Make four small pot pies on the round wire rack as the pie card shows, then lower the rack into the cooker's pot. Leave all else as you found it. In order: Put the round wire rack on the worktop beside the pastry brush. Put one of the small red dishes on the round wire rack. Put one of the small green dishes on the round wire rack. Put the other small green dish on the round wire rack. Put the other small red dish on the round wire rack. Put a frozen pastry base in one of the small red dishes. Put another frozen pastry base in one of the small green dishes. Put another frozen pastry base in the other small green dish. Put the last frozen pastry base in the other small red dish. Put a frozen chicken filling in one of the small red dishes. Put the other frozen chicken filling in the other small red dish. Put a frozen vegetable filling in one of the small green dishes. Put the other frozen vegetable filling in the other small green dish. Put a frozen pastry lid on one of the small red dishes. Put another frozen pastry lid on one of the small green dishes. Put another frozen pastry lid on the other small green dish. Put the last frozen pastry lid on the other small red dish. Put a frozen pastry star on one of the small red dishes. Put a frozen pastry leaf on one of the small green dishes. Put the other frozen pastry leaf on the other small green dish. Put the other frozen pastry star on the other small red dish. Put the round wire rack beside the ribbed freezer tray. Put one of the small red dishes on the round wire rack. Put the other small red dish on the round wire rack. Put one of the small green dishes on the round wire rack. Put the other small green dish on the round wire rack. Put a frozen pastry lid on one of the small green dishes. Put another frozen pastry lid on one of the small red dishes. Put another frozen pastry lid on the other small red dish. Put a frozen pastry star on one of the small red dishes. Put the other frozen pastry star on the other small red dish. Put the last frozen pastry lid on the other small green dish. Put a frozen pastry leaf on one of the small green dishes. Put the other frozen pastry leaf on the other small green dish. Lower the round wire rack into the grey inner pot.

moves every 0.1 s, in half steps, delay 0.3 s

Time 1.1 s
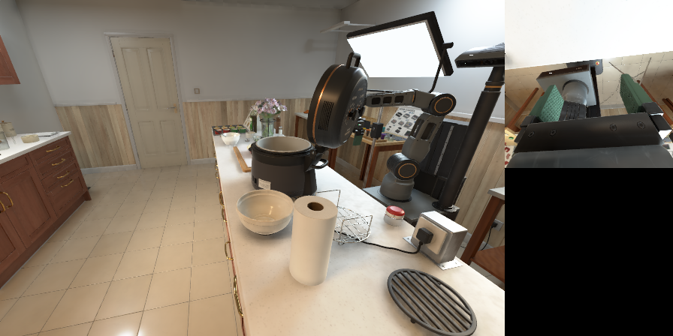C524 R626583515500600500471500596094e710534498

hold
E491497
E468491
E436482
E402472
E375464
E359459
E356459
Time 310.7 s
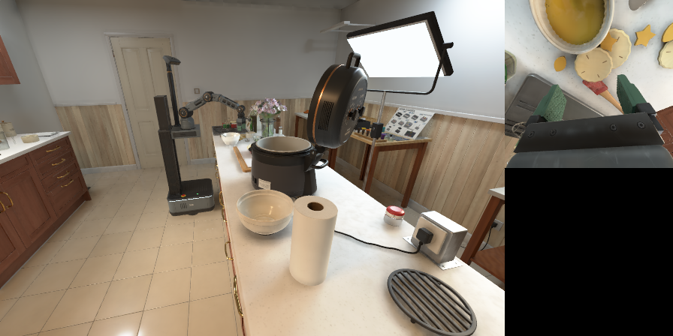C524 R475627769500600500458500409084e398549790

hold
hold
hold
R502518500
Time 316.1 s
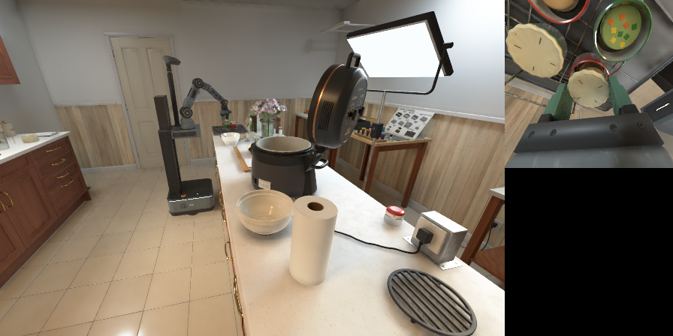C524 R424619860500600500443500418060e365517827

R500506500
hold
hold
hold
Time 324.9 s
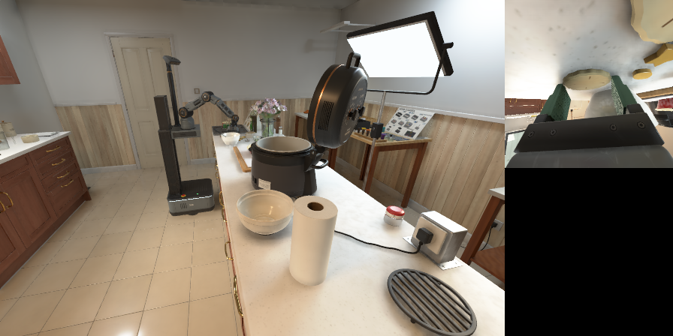C524 R450639738483583447595500470068e395545787

hold
R498500502500500500500
hold
hold
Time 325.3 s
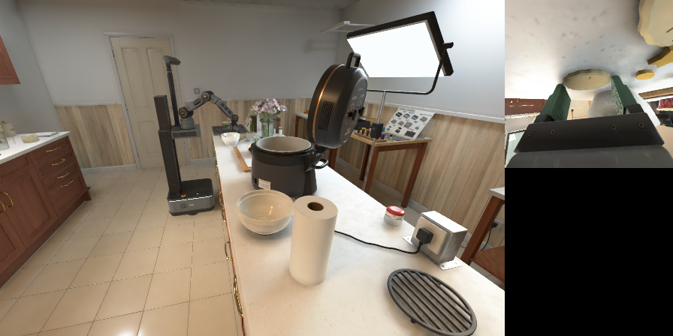C524 R449639740483583447595500469068e395544787

hold
R500498500502500500500
R500492502514500496500
R501484504525500492500
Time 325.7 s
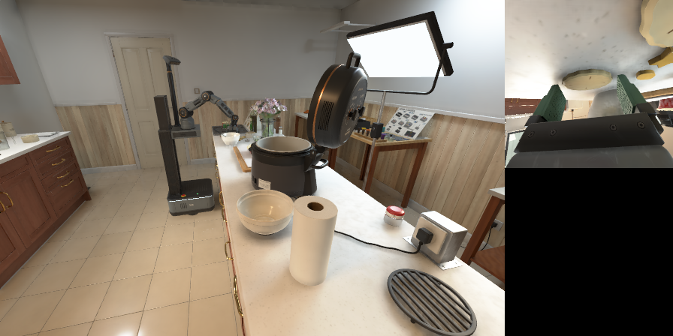C524 R449639740483583447595500469084e395544787

R501480506531500489500
R501482508531500491500
R503486506531500491500
R503488506531500491500
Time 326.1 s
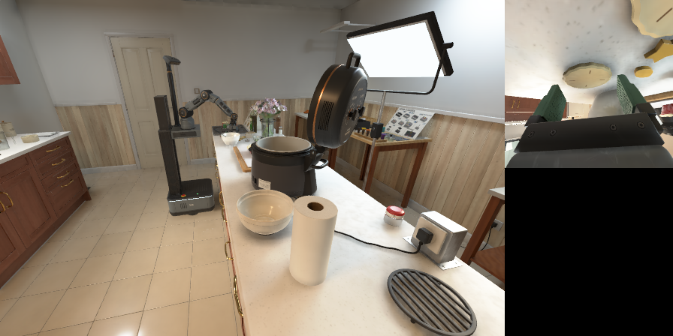C524 R449636741487590459595500469084e392541785

R501492506531500489500
R501494506531500489500
R501496506531498491500
R503496506529498491500
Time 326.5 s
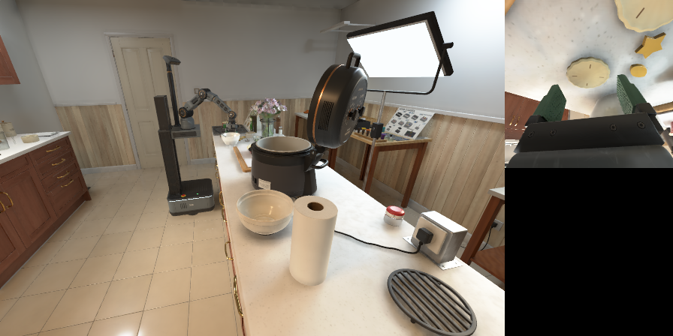C524 R450633742494598480595500469084e388538782

R503500506519500495500
R500500502
R500500500502500500500
R500500500
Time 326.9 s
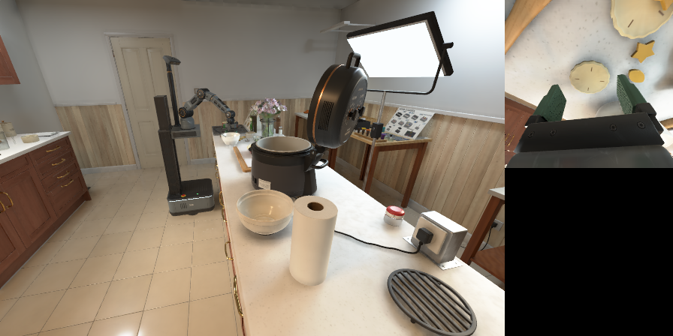C524 R450633743500600499595500470084e387538778

hold
R500502500
R500506498500490500500
R499510496500482500500
R499514494500478500500
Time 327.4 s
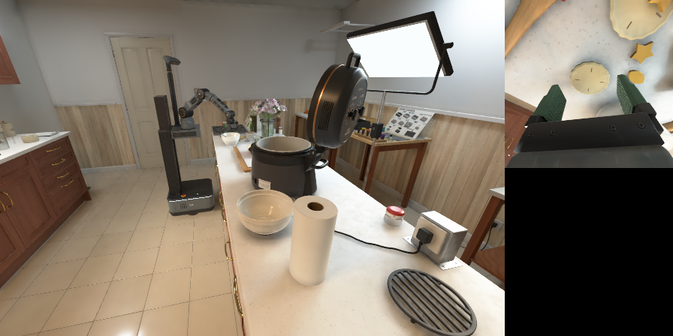C524 R450633743500600500595500470084e387539778

R497516494500478500500
R497522496500474500500
R499526496500474500500
R500522498498482500500
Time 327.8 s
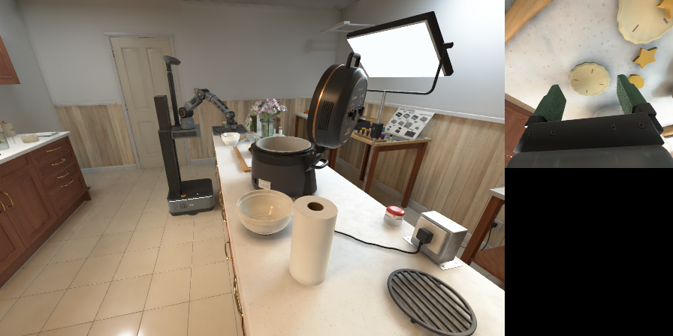C524 R450635742500600500598500482084e387540777

R500514498
R500510500
R500508500
hold
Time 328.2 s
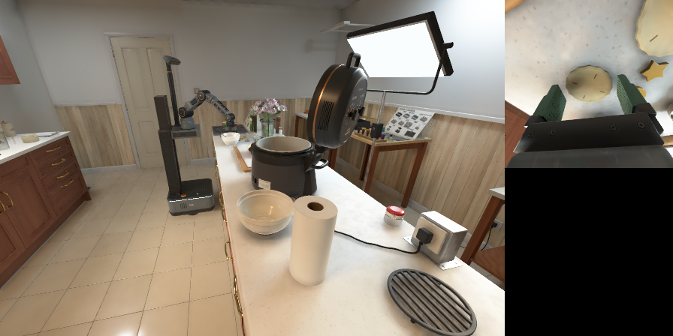C524 R450640742500600500600500497084e389542776

hold
R500500500500500500474
hold
hold
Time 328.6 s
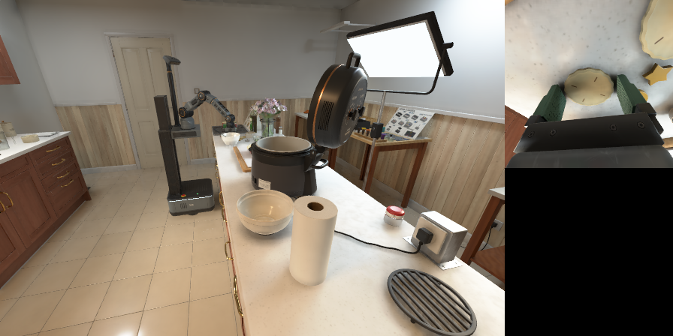C524 R450641742500600499600500497084e389543776

hold
hold
hold
R500498500
R500494500
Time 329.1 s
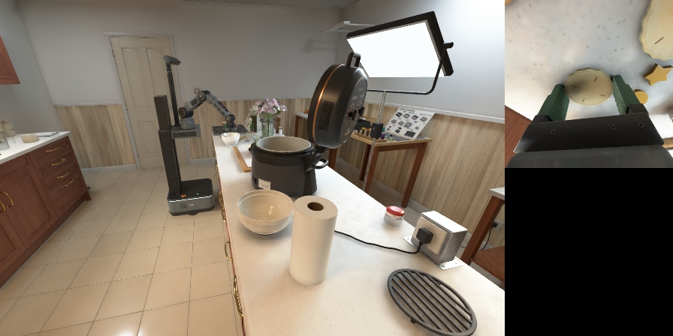C524 R450641742500600500600500497071e389543776

R500490500
R500482500
R500478500
R500484500
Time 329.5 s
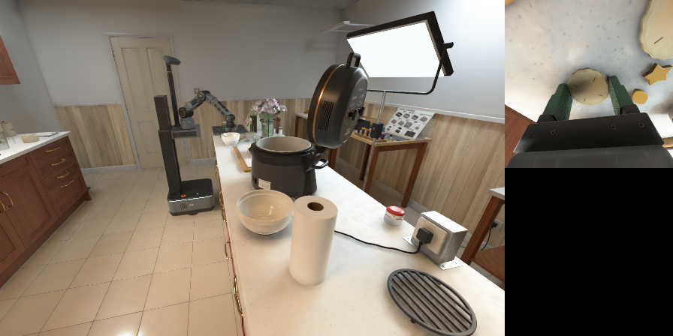C524 R450640742500600500600500497062e389542776

hold
hold
R500488514
R499474533502502500500
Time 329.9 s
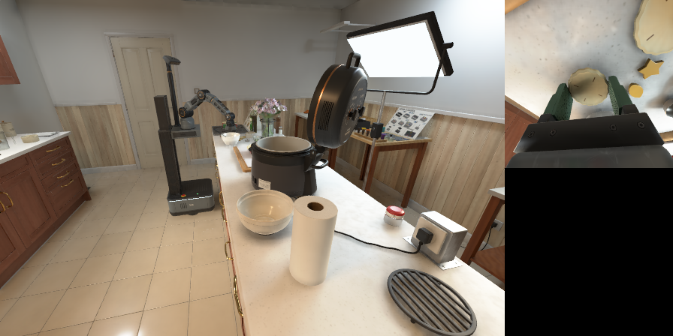C524 R450637742500600499600500497060e388541777

R499466557500504500500
R498464575500506500500
R498464589500506500500
R499466595500506500500
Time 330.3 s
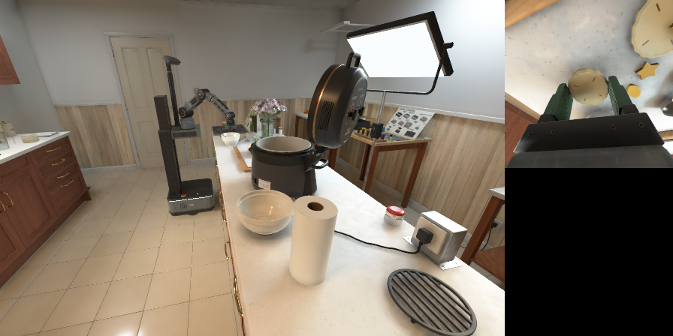C524 R450634746500600500600500496060e386537780

R500468599500506500500
R500468599502506500500
R498466600502506500500
R498468600502506502500
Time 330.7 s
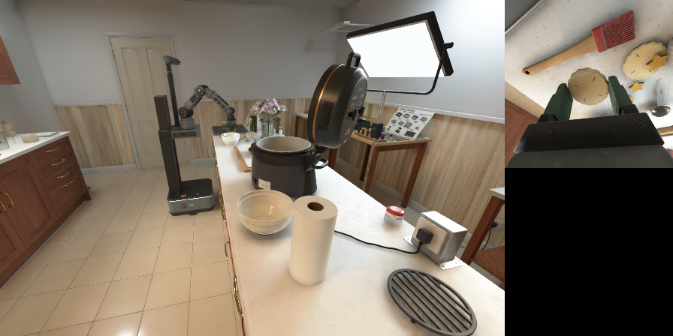C524 R450626765500600499600500491060e383528791

R498468600500506502500
R498468600500506500500
R498466600500506500500
R498466600502506500500
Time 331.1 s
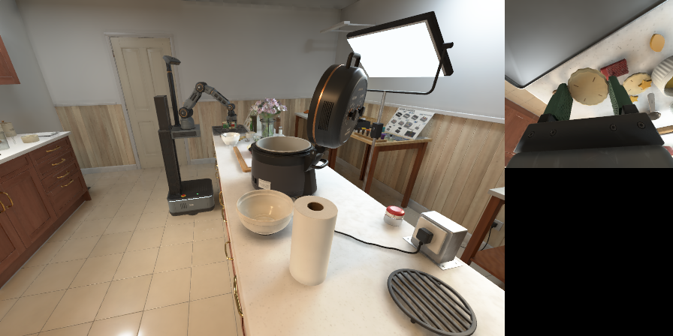C524 R450620786500600500599500487060e379523800

R500468599502506500500
R498468600502508502500
R498468600500508502500
R500468599500506500500
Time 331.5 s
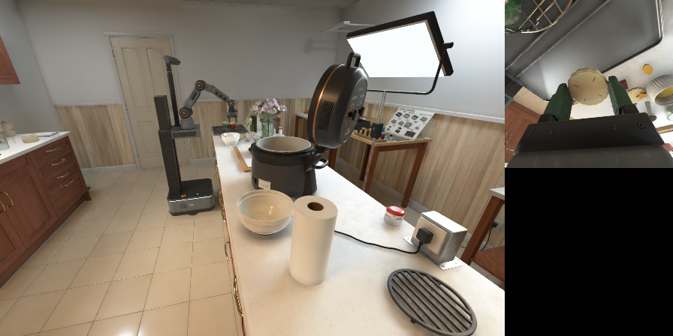C524 R449613807500600500598500482060e375520809

R498474600502506500500
R498484598502506500500
R499512583
R500542563500504500500
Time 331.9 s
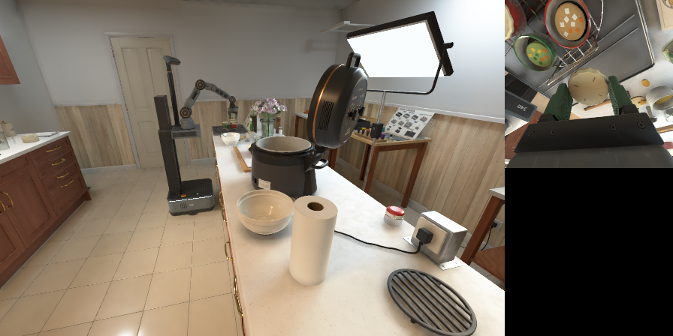C524 R449606828500600499597500477060e373519817

R501556534
R500550512
R500528500
R500510498
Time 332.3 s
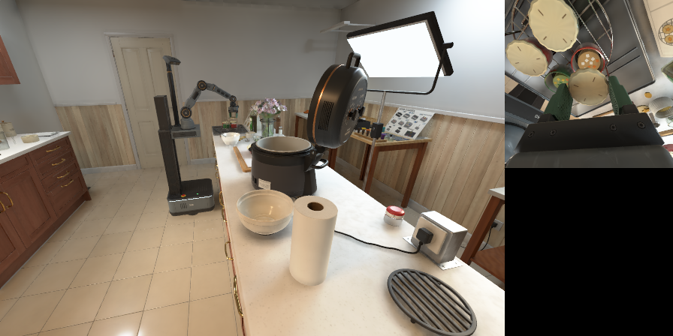C524 R449610844500600499596500474060e377523823

hold
hold
R502510500
R502522500
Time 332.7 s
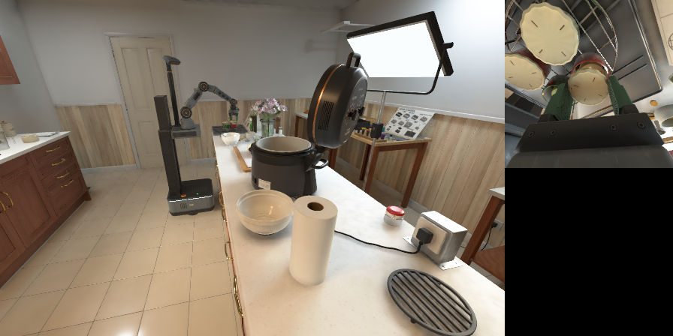C524 R449616845500600500596500474060e378524823

R504530499
R502530500
R500522500
R500514500500500500517
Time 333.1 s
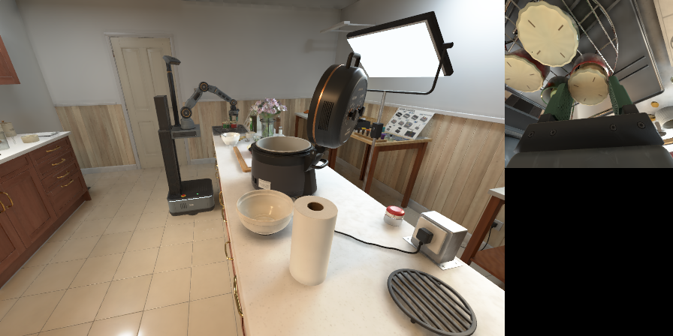C524 R449619845500600500596500474060e380525823

R500506500
hold
hold
hold
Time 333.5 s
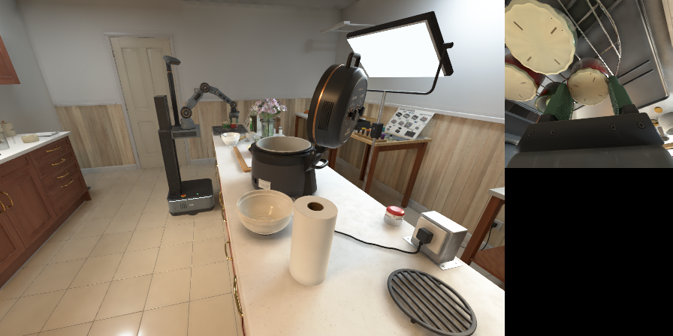C524 R449623845500600500596500474060e381527824

hold
R500496500
R500474500
R500448498500500500469
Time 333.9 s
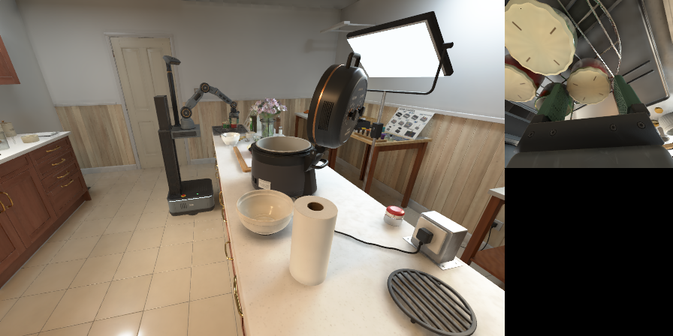C524 R449623845500600500596500474077e381527824

R500426490
R504420477500498500500
R513440445500494500500
R520472414500492500500
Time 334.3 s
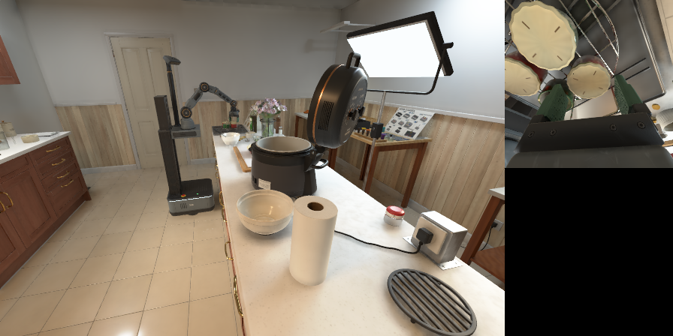C524 R449616845500600500596500474077e378523822

R526500399500492500500
R526516397500492500500
R524522399500492500500
R524524397500492500500
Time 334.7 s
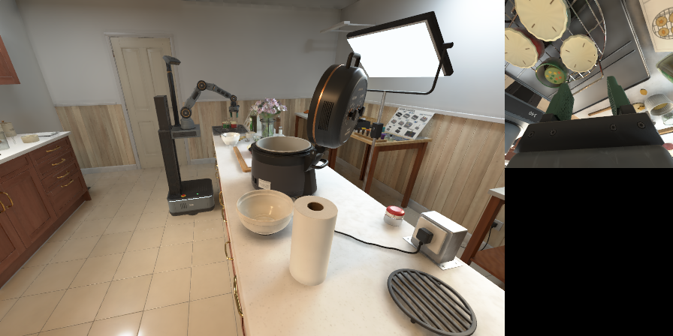C524 R453605831500600500598500478047e376521816

R526524397498492500500
R524524397498492500500
R524522397500492500500
R524522397500492498500
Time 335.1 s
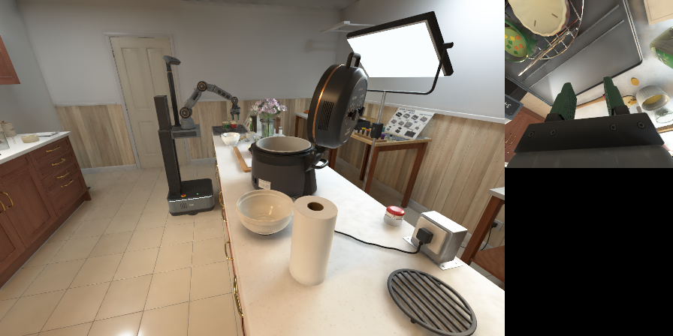C524 R458610809500600501599500484046e381525808

R526524397498492498500
R526524399498492500500
R524522399500492500500
R524522399500492500500
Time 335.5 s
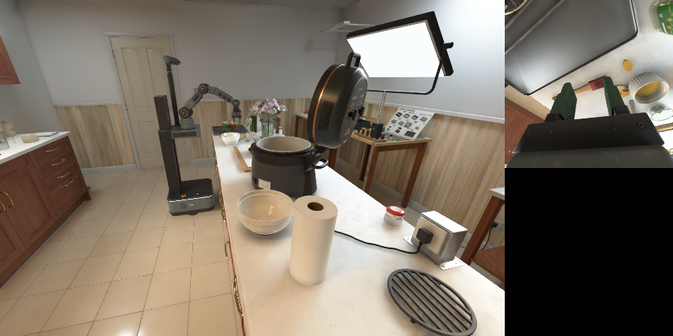C524 R463615787500600501599500490046e387531798

R524524397500492498500
R524528399498492498500
R523534403498492500500
R521540416500494500500
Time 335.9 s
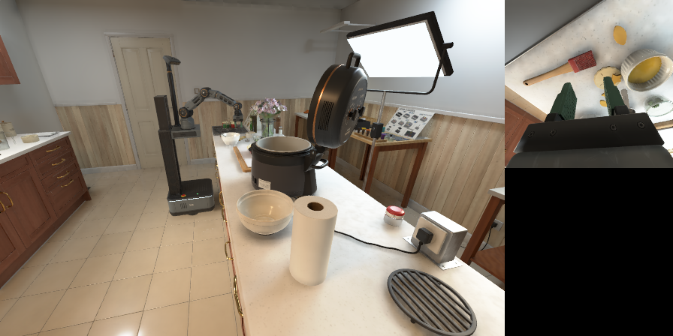C524 R468620766500600501600500496046e393541788

R514546439500496498500
R508546464
R504528485
R503510495
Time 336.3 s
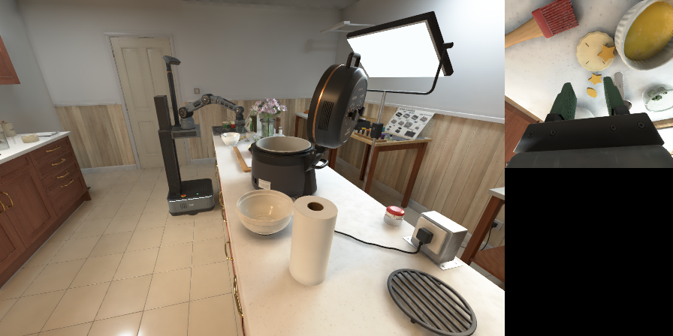C524 R472627746500600501600500501046e397556779

R502500500500498500500
hold
hold
R500514502500506500500
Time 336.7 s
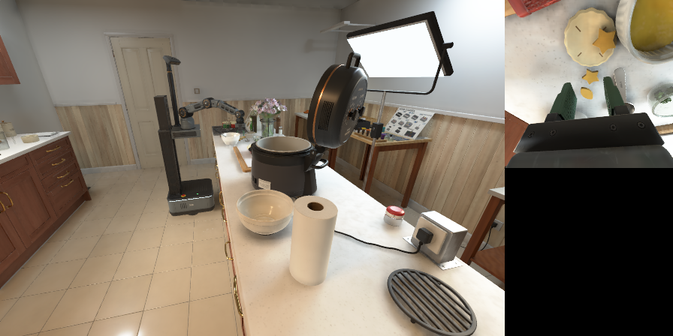C524 R473632743500600500600500502046e398560777

R502528502500510500500
R502536500500508500500
R502530500500506500500
R500522500
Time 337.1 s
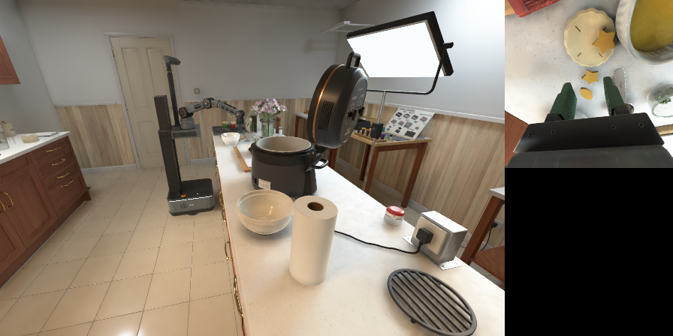C524 R473634743500600500600500500046e399561777

R500516500
R500510500
R500506500
R500504500
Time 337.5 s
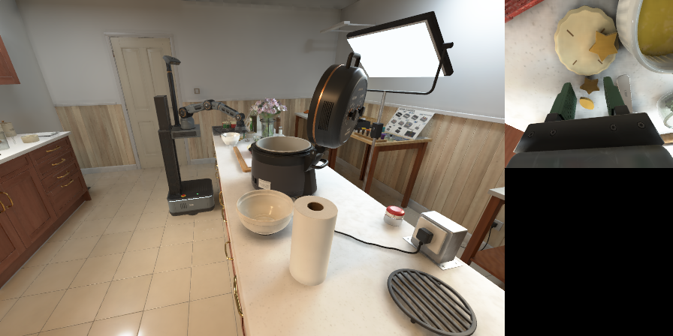C524 R473640743500600500600500496046e400564777

hold
R500500500500500500478
hold
hold
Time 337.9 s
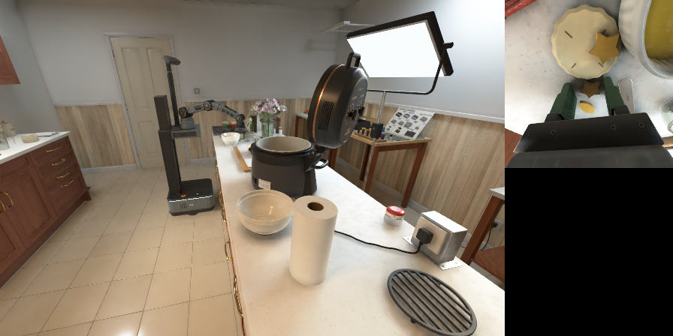C524 R473641743500600500600500496046e400565777

hold
hold
hold
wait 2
R498496500
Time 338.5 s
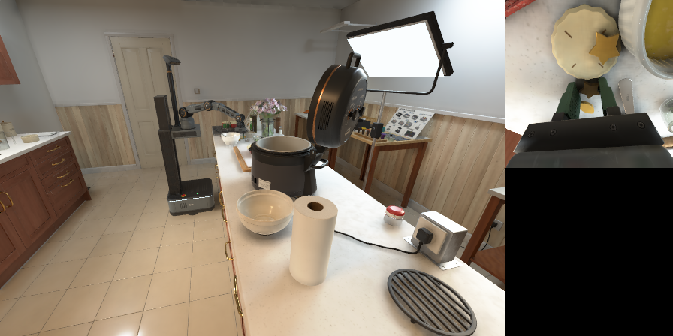C524 R473641743500600500600500496031e400565777

R497480505
R494460515500498500500
R482450541498496500500
R470450568498494500500
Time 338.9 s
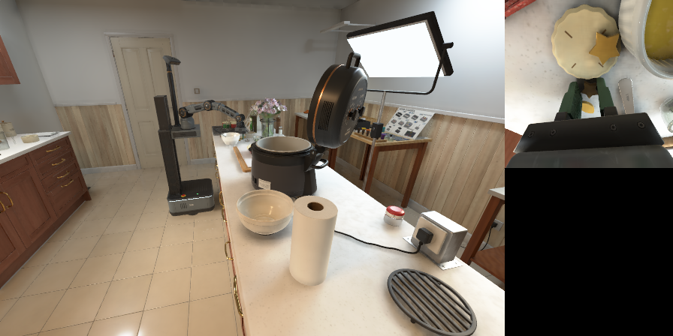C524 R473641743500600500600500496027e399563777

R461454587500494500500
R459458596502494500500
R457462598500494500500
R457464598500492502500
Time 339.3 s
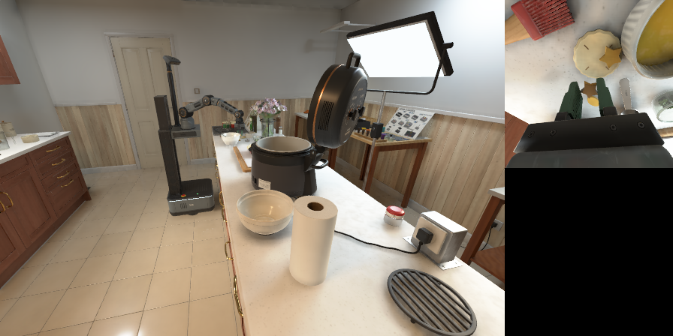C524 R469631754500600499600500499027e395546784

R457466600500492502500
R457466600502494502500
R457468600502494502500
R457468600500492500500
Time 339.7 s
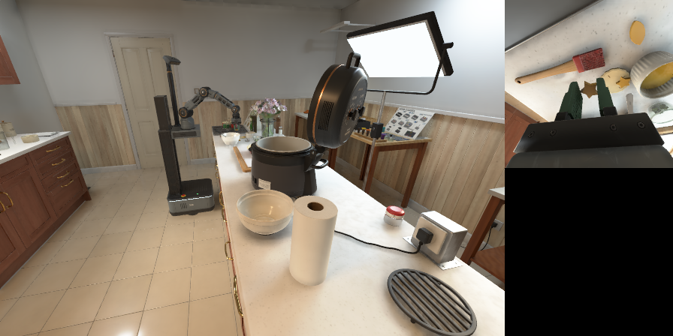C524 R460623774500600499600500505027e386531795

R457470600500492500500
R455470600500492502500
R458470602502494502500
R458472602502494500500
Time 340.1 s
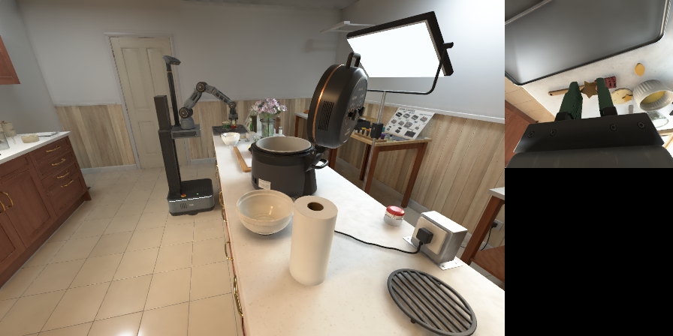C524 R451616795501600499600499510027e377521804

R458474602500492500500
R456476602500492502500
R456480604502492502500
R456484604502492502500
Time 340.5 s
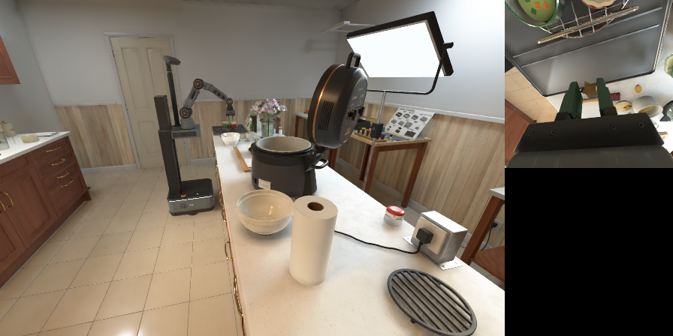C524 R442610817501600500599499515027e367515812

R456490604500492502500
R458498604500494500500
R459516598502494500500
R463532587502494500500
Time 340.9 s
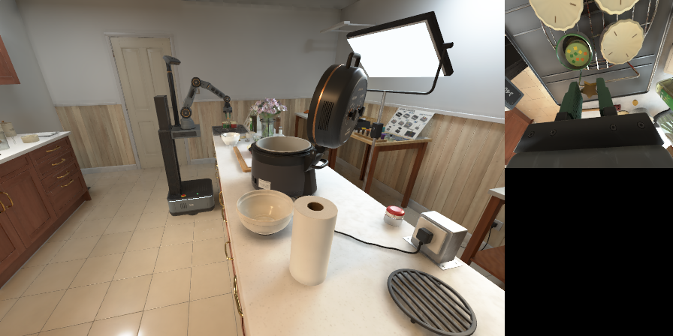C524 R432606838500600500598500521027e361513818

R477546558500496502500
R491548530
R498532511
hold
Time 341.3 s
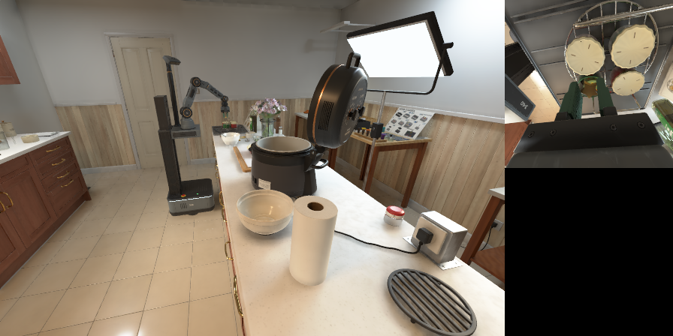C524 R424610857501600500597500525027e361514825

hold
hold
R500508500
R500516500
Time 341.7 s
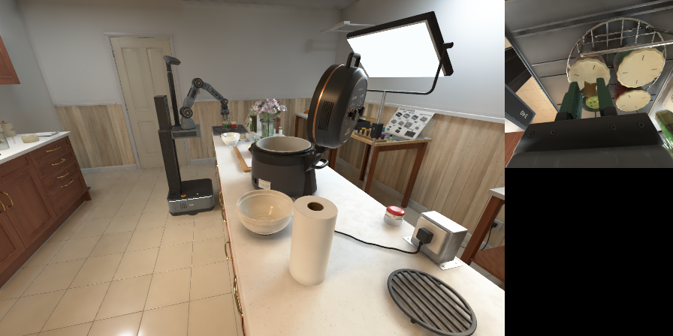C524 R423615860500600500597500525027e363516826

R498524500
R500528502
R500524500
R500516500502498500514
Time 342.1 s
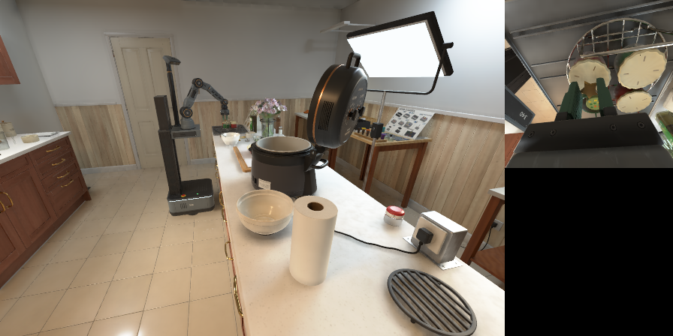C524 R423618860500600500597500525027e364516827

hold
R500502500500500500500
hold
hold
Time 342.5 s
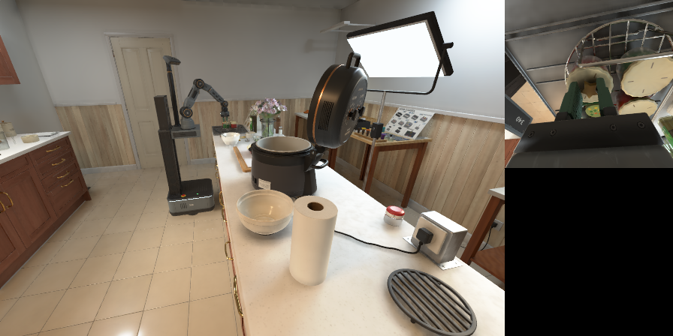C524 R423622860500600501597500526027e366518828

hold
R500494498
R501474496500502500500
R506454487500506500500
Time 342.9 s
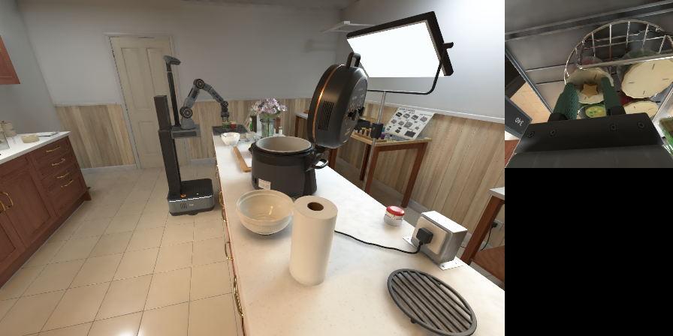C524 R423622860500600500597500526041e366518828

R521446464500516500500
R534452438500526500506
R546466420500534500500
R549480413500536500500
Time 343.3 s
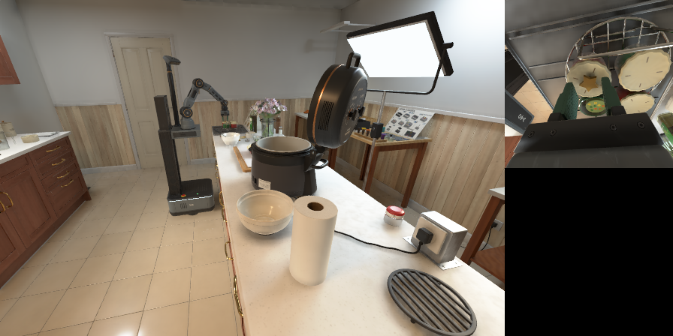C524 R424616858500600500597500523041e363515825

R549490413500538500500
R549496413498538500500
R549500413498538500500
R551502413500538500500
